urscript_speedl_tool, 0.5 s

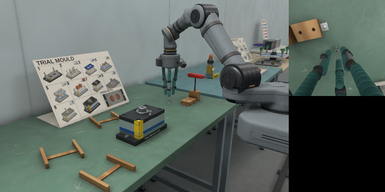R 127 348 1168, 1 100 -1, -15 0 -99, 30. Base. Camera 411, 0 30 95, 100 1 0

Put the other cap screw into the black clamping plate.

speedl(in_tool([0.001, -0.002, 0.053, 0.00, 0.00, 0.00]), a=5)
rq_move(204)
set_base([0.000, 0.000, 0.000])
